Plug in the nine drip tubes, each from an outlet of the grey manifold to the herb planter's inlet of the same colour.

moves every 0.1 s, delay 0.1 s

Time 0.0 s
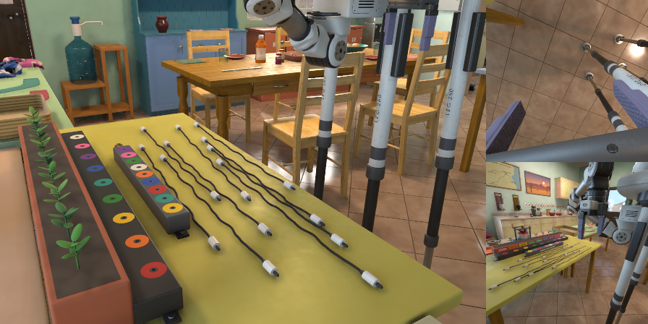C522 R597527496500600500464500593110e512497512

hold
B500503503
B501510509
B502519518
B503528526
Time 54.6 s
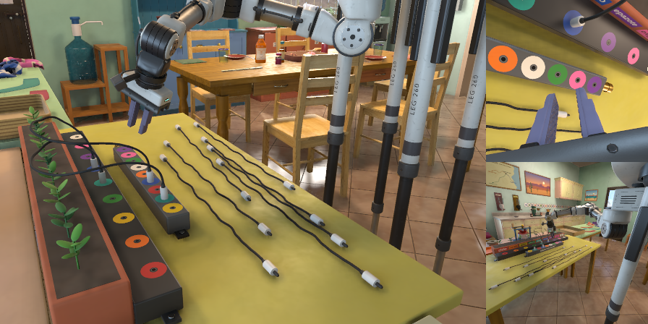C522 R439577487467590528412460526024e490502552

R513511516525479489500
R513512515525479489500
R513513514525479489500e499500480
R512515515525478489500e499501480
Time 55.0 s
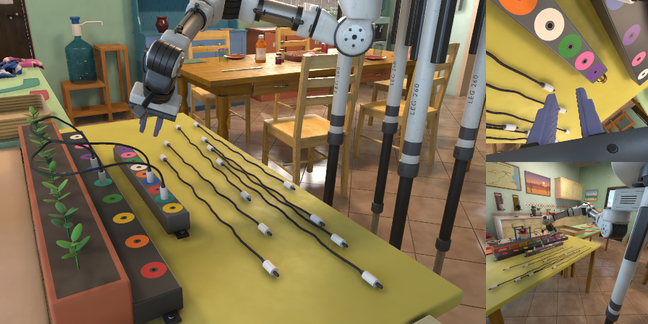C522 R445581494469581550405473484024e489502545

R513516516524480490500e499503484
R514519518520483491500e499504489
R513518516514488493500e499505495
R510515513508494496500
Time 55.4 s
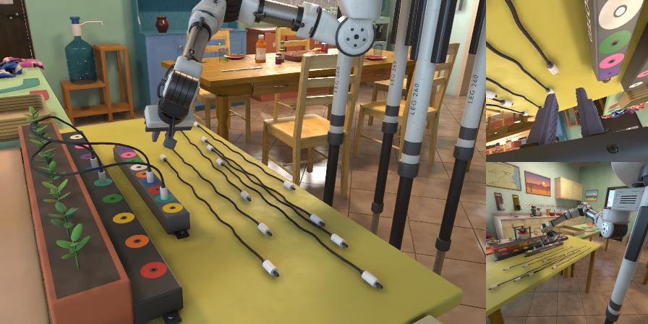C522 R450589501463567564412496453024e489503540

R507510508503498499500
R503505504
hold
R500500500
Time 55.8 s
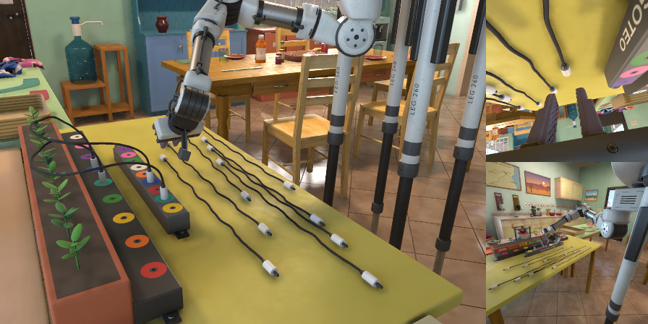C522 R453592504462564566414500450024e489505541

hold
R499503502
R496507506
R492514511
R489520516500501500500
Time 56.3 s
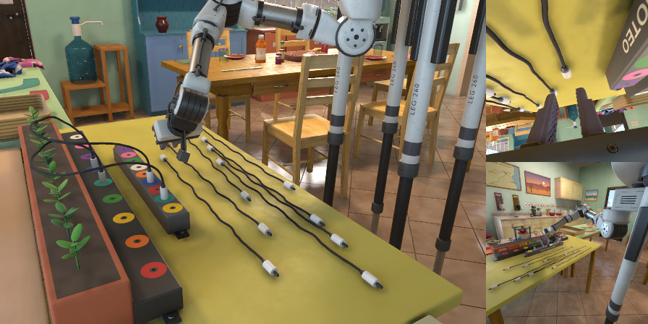C522 R451595507462565566413500450024e488506542

R489524518
R491522516
R494516511
R496510506499500500500
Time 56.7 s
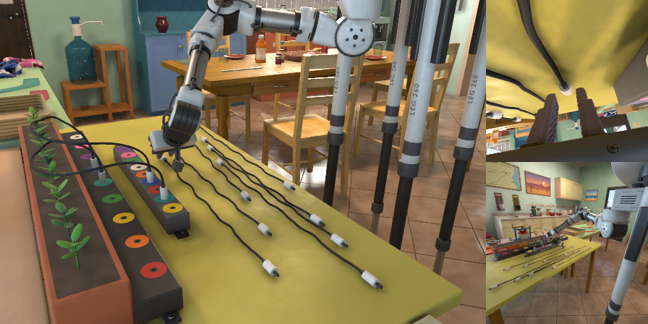C522 R447604513462565567413500451024e487512545

R498506503
hold
R500501500
R500500500500500500476
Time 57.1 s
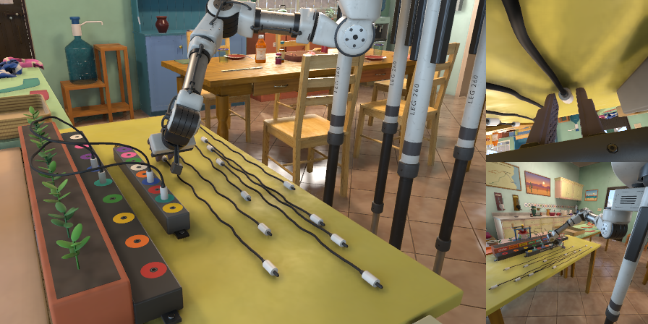C522 R447606514463565566413500451024e487513546

hold
R500500500
hold
hold
hold
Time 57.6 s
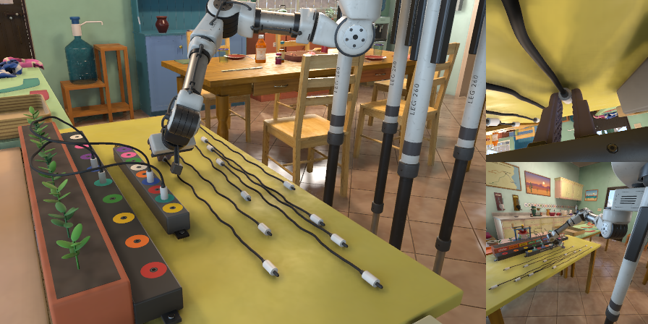C522 R447606514463565566413500451013e487513546

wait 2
R499491500499501500500e501492501
R498482500496502501500e503483508
R496476501487508503500e505480522
R494476503478514504500e507482536
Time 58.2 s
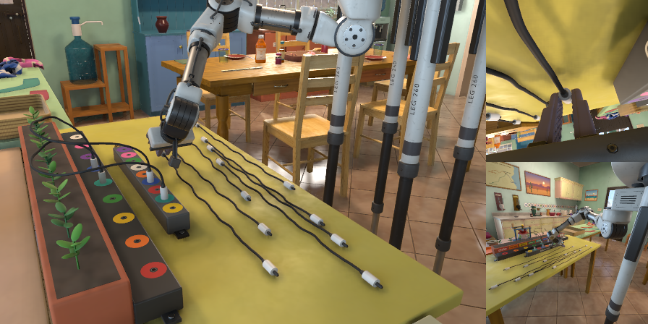C522 R446600514464570562411494455013e488508550

R492478503472518505500
R492482502470520506500
R491484502470520506500
R490484502470519506500
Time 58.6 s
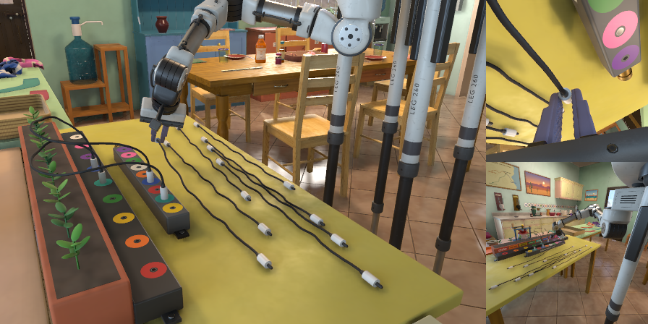C522 R442591515473589537404475489013e493504569

R489485501470519506500e517502543
R488487501470520506500
R487488500470520505500
R485490499470519506500
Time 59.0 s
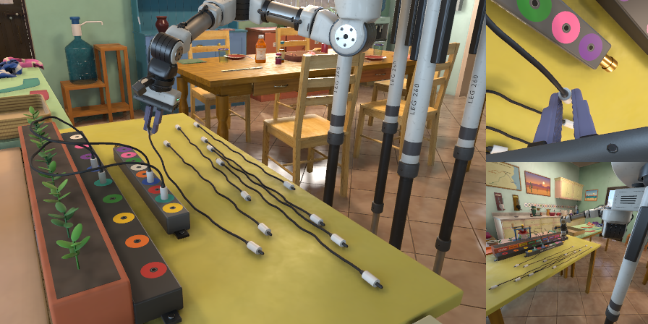C522 R437585515471596504409472530013e501507588

R484492498470519506500
R483495497471519506500e518527530
R482498495471519506500e516530524
R481501493472519506500e515535521
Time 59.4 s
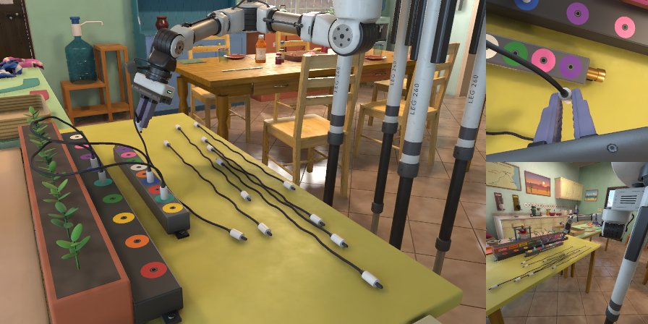C522 R430582513460588473424485564013e508518601

R482506492476515505500e510534512
R482509491483511504500
R485511491491506502500
R489509493497502501500
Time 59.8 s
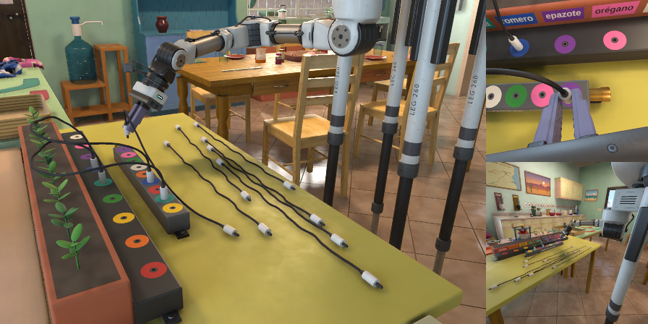C522 R423586509450576459437501578013e510530603

R495505496
hold
hold
hold
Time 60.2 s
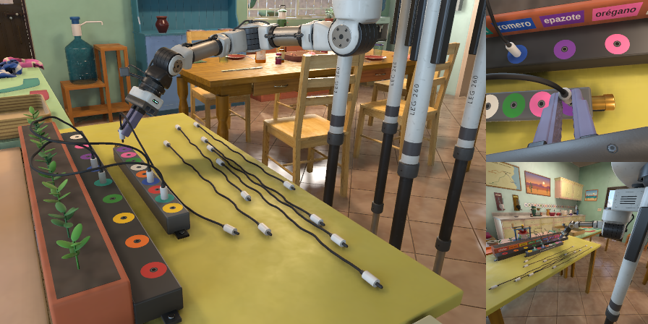C522 R421587508450576459437501578013e509531602

hold
R500504500
R500508500
R500510500
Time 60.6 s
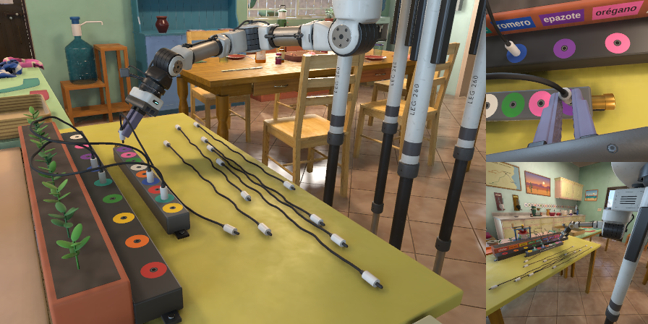C522 R421588508450576459437501578013e509532601

R500509500
R500508500
R500508500
R500509500
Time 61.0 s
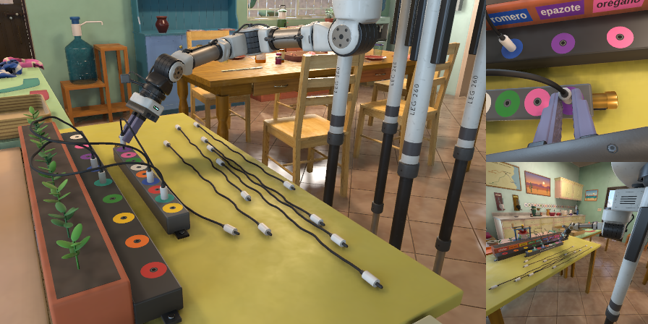C522 R421592508450576459437501578013e509535601

R500511500
R500515500500501500500
R500519500e499507497
R500521500e498506496
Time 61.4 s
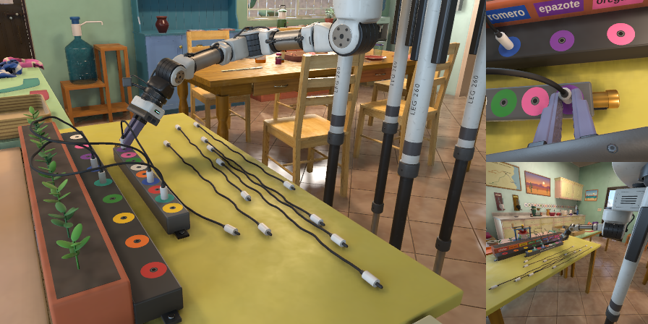C522 R422594508448574458438500578013e510537602

R500523500
R500524500
R500521500
hold
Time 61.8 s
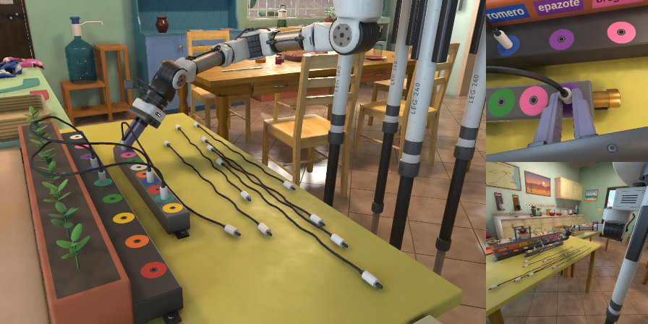C522 R422595508447573457438500578013e510538602

R500519500
R500509499
R500500499
R500497499
hold
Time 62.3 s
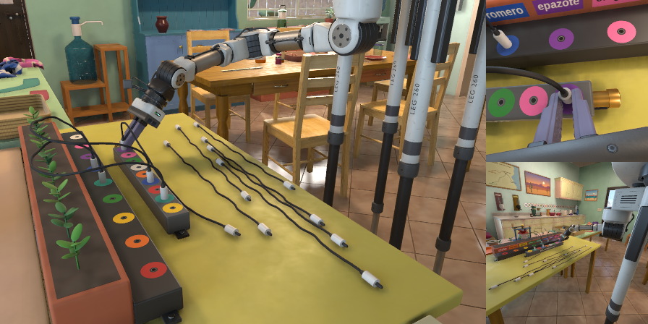C522 R421595508449576459438501578013e510537601

hold
R501499500
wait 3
R501499500500500500510
hold
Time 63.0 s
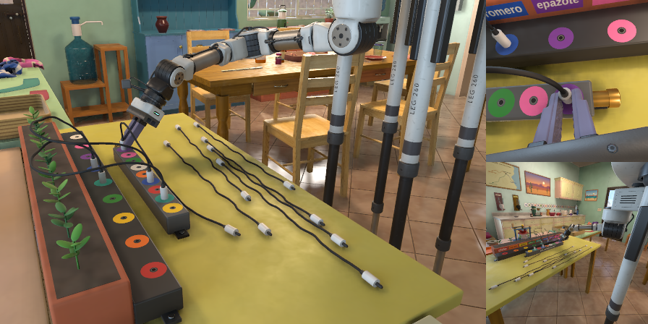C522 R421595508449576459438500578013e509536601

hold
hold
R502499503
R507494506
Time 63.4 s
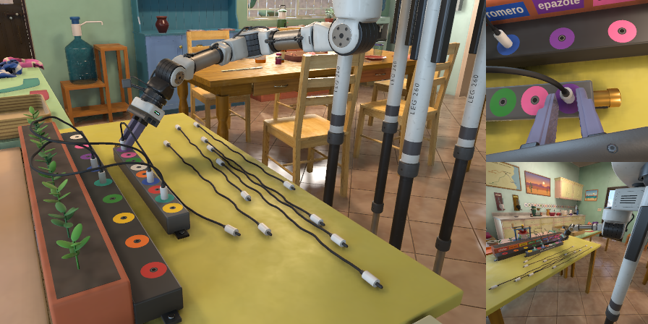C522 R422594509449576459438501578023e510536601

R515485509
R527475508500502498500
R536471502499505493500e512479515
R541477486499509486500e497478499
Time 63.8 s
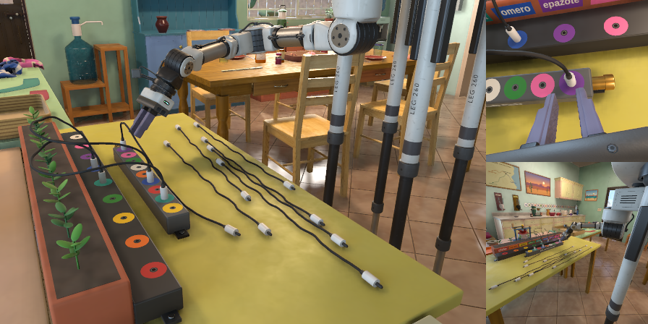C522 R432585511451578461441503581023e515531608

R540485471499513480500e484481486
R536493461498517476500e473486472
R532498459498519473500e470491466
R529499458498519473500e470496461
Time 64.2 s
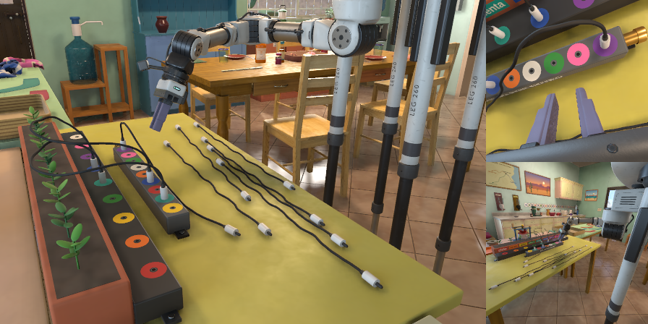C522 R448581498471590468465521591023e506525598

R527502459498519473500
R526503458498519473500e476506460
R526504458498519473500e480509462
R525505458497519473500e483512463
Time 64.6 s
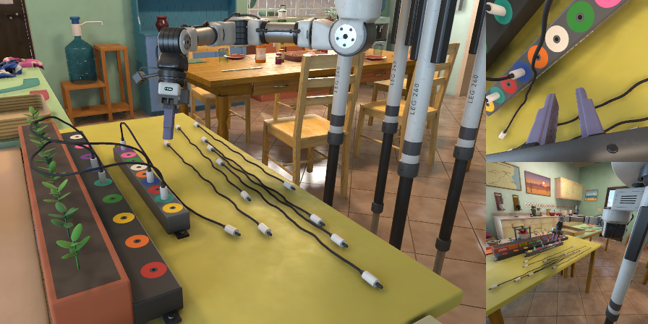C522 R459582480500595470502530595023e495526581

R525507458497519473500e486515465
R524506457498519473500e489517467
R524506457498519474500e492521469
R524508458497519474500e495522473
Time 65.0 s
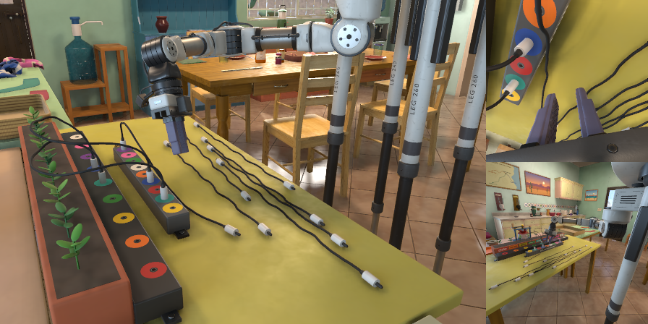C522 R470584462528589464540523589023e490534567

R524509457497519474500
R525510455498519474500
R526511454498516477500
R525511455498512484500e501520475
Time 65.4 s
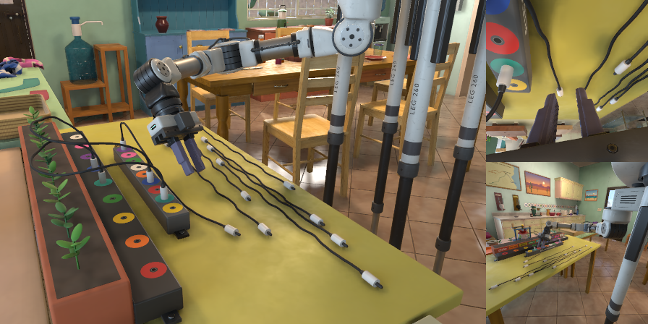C522 R481589443548574452567505574023e490545555

R521509461499507491500e500511476
R516507472e500505482
R509504484
R503502494
